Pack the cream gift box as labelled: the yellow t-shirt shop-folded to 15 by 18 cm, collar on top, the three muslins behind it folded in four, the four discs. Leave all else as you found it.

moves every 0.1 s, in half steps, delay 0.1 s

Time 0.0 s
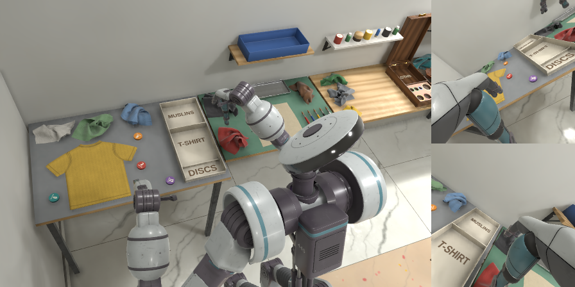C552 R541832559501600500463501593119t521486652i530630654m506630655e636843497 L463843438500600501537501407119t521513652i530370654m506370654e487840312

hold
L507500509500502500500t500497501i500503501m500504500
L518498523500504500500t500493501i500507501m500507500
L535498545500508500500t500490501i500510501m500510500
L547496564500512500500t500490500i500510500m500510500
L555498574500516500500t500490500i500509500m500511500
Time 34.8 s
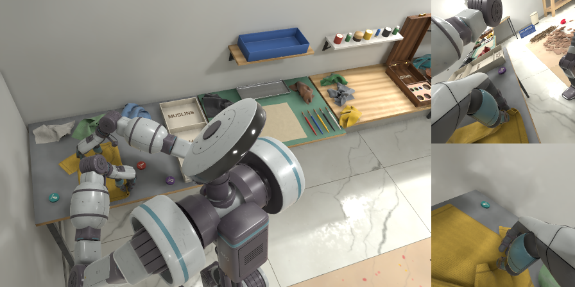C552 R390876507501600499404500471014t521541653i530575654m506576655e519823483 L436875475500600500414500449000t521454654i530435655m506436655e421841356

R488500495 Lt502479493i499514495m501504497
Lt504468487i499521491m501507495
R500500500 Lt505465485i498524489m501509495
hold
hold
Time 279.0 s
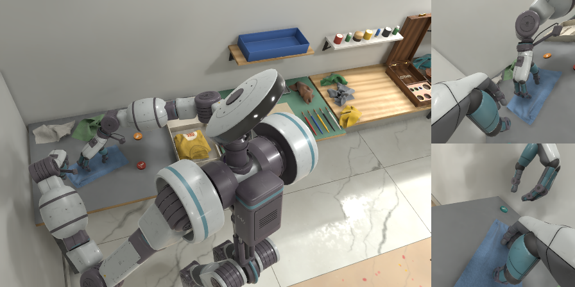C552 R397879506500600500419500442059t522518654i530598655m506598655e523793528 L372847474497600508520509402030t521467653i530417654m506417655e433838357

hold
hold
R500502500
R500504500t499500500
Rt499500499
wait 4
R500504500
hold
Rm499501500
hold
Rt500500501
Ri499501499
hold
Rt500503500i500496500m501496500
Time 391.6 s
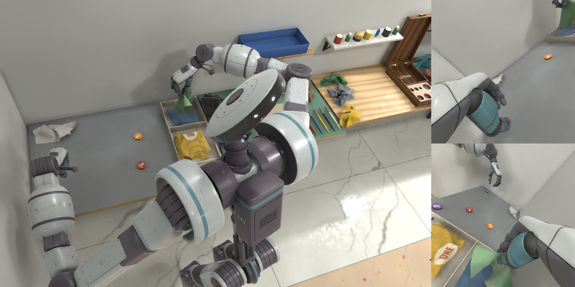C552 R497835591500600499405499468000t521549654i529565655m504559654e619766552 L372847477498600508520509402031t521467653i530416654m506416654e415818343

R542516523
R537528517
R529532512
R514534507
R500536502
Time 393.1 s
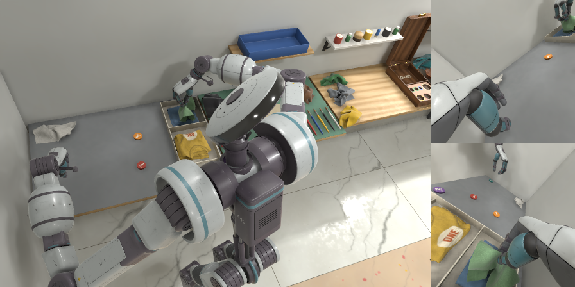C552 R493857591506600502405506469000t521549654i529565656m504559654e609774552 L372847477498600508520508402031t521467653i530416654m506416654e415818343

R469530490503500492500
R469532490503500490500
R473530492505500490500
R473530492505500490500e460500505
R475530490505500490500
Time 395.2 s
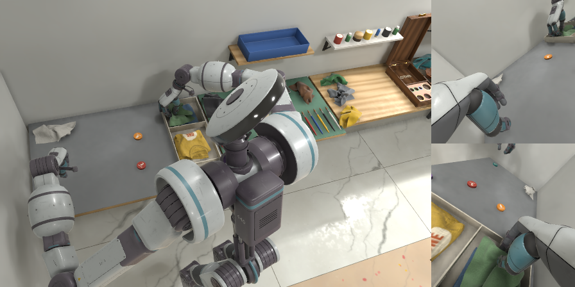C552 R482871587520598506407521469017t522538653i530576654m506574653e591777554 L372847477498600508520508402031t521467653i530416654m506416654e415818343

Rt500499500m500509501
Rt500501500m500508501
R498502500
hold
Rt500501500i500498500m500503501
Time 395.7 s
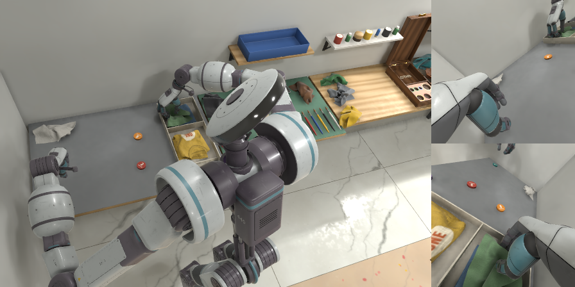C552 R481871587520598506407521469026t522535653i530581655m506583654e591778554 L372847477498600508520508402031t521467653i530416654m506416654e415818343

Rt500505499i500496499m499500500
R498498500t500508498i500494498m500498499
R496490500i500496499
R496480500t500496501i500504501m500497501
R496470500i500505501m500498501
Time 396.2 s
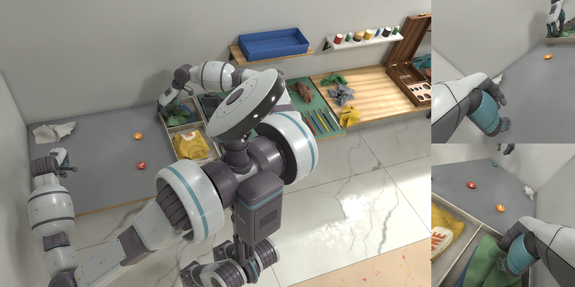C552 R481869587520598506407521469017t522541652i530576654m506581654e591777554 L372847477498600508520508402031t521467653i530416654m506416654e415818343

R498464500
R498462500
R500462500500504504500e516480505
R504464500497512512500e534484502
R510462501495518520500
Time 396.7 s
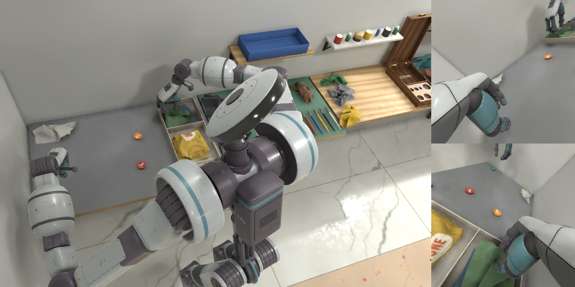C552 R480859587515599505405516474024t521536653i530580654m506580654e595773555 L372847477498600508520509402031t521467653i530416654m506416654e415818343

R518462501494522524500
R518466499494522524500
R516474499495518518500
R510484499497512512500
hold
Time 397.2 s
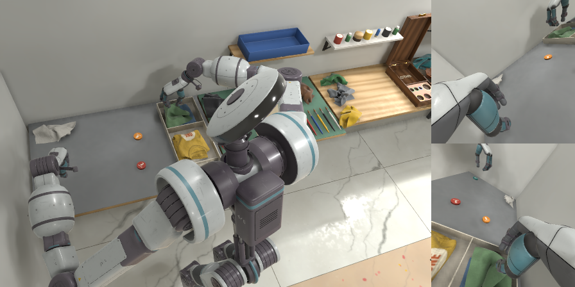C552 R483852587501600500401501488024t521536653i530580654m506580654e609772553 L372847477498600508520509402031t521467653i530416654m506416654e415818343

hold
R500500500
hold
hold
hold
R506502500500506502500
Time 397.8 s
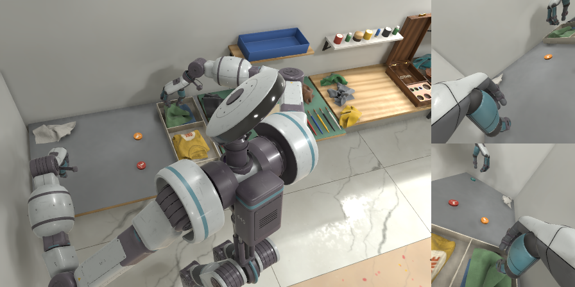C552 R483852586500600500401500489024t521536653i530580654m506580654e610772553 L372847477498600508520508402031t521467653i530416654m506416654e415818343

R514502503500514502500
R526502504502524504500
R532498502502528506500
R536500503502532506500
R534500502502532506500e549484490
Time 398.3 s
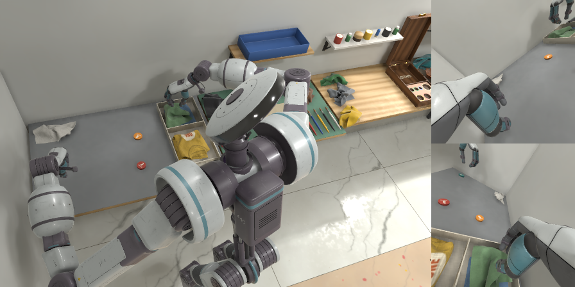C552 R489852587497600501400497508024t521536653i530580654m506580654e620771550 L372847477498600508520509402031t521467653i530416654m506416654e415818343

R534502504502534506500
R536502505502534506500
R536502503504532504500
R534502502504532504500
R534502502502532506500
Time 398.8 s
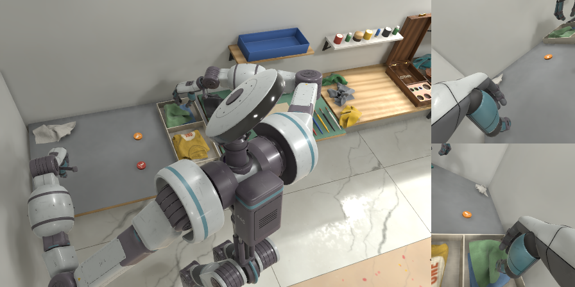C552 R499853588493600505408492539024t521536653i530580654m506580654e631769547 L372847477498600508520509402031t521467653i530416654m506416654e415818343

R534502502502534506500
R536504503502534504500
R534502502502534504500
R534502504504532506500
R534502502504532506500e525508482
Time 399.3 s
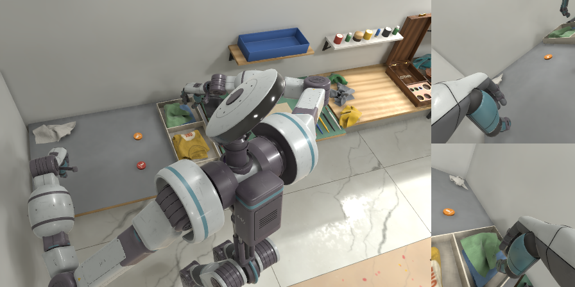C552 R506853589491599509422487561024t521536653i530580654m506580654e640773541 L372847477498600508520509402031t521467653i530416654m506416654e415818343

R534504502502532504500
R532500504502532504500
R528506502502528504500
R520502503502520502500
R510500501502510500500
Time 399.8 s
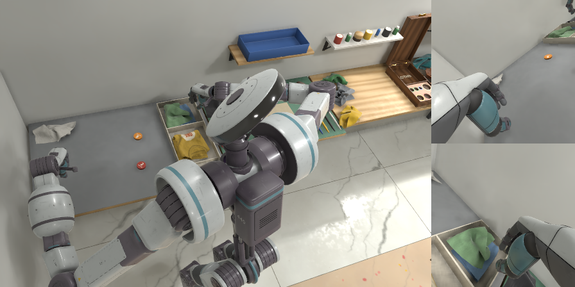C552 R514853590490599513440483578024t521536653i530580654m506580654e644775538 L372847477498600508520509402031t521467653i530416654m506416654e415818343

hold
hold
R500500502500500500500
hold
R494500500500496502500t500497500i500503500m500503500
R482500499502490502500
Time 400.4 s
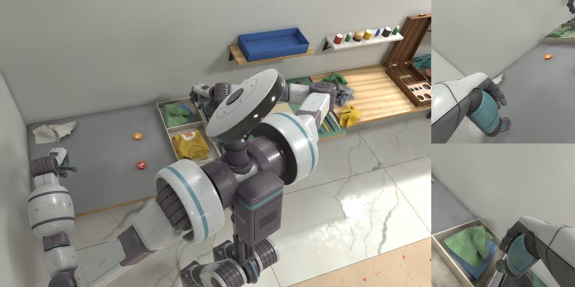C552 R514853590489599514441483579025t521535653i530581654m506581654e644775538 L372847477498600508520508402031t521467653i530416654m506416654e415818343

R468500498502482504500
R454500497502474506500
R446502498501468508500
R446504498503466508500
R448504498503466508500
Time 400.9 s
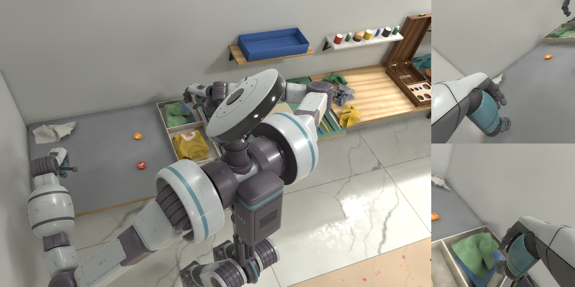C552 R504854590483598512427479565030t521533653i530583654m506583655e640776540 L372847477498600508520508402031t521467653i530416654m506416654e415818343

R450504496503466508500
R454504497503466508500e468476526
R456506497501466508500e462466529
R460504499501468508500e460458531
R466504500501472508500e460452531
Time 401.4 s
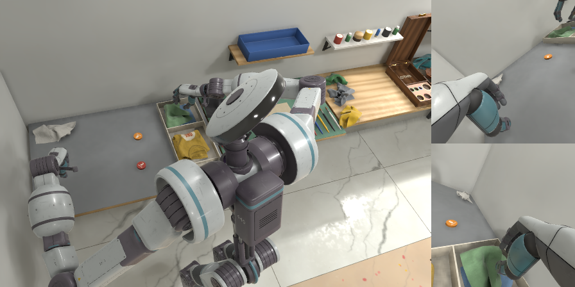C552 R491855589473596508413472541030t521533653i530583654m506583655e631770546 L372847477498600508520508402031t521467653i530416654m506416654e415818343

R474506498502476506500e455444533
R478506502502482504500e462462523
R483502507502486502500e484510503
R488506499500486502500e501556486
R490506497500484504500
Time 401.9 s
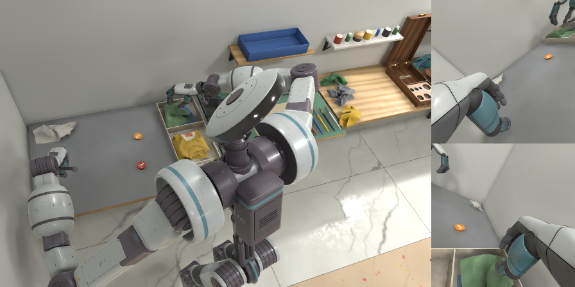C552 R485857589468595504408468523030t521533653i530583654m506583655e624768549 L372848477499600508520508402031t521467653i530416654m506416654e415818343

R490502501502484506500
R484504501504478506500
R482512501504472506500
R480512501503466508500
R486512501503466508500
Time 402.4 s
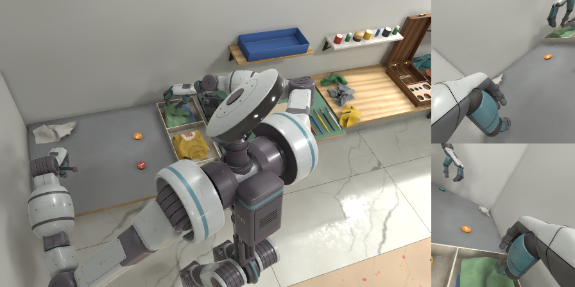C552 R481857589463593499407464506030t521533653i530583654m506583655e621785545 L372847476498600508520508402031t521467653i530416654m506416654e415818343

R490512501503466508500e461546491
R494512502503468508500
R496512502502478506500
R498518500
R500520500
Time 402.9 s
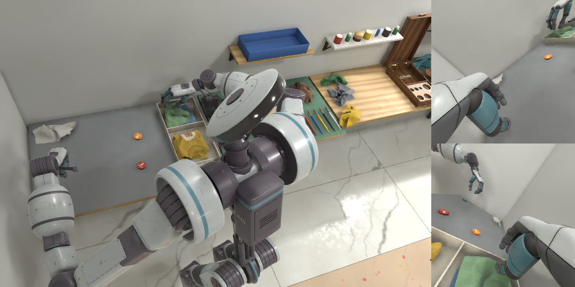C552 R479860589458590491411457482030t521533653i530583654m506583655e614794543 L372847477498600508520508402031t521467653i530416654m506416654e415818343

R502524500500500498500
R502528500
R500530500
R498532500
R498532500
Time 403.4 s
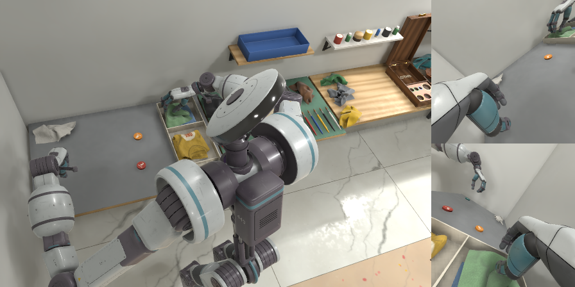C552 R479867588459591491411458482030t521533653i530583654m506583655e612798541 L372847477498600508520508402031t521467653i530416654m506416654e415818343

R500528500e490510497
R500524498e494506500
hold
R500504500
hold
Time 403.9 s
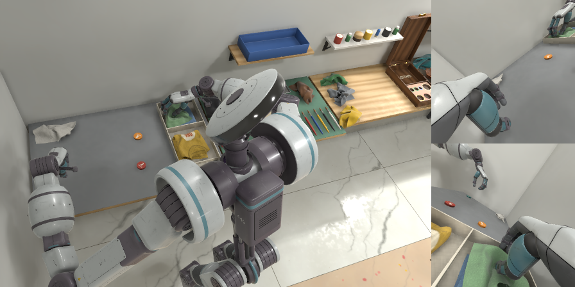C552 R479872588459591491411458482030t521533653i530583654m506583655e610799541 L372847477498600508520508402031t521467653i530416654m506416654e415818343

hold
hold
hold
R504502500
R508502503500500496500
R514502505502500494500
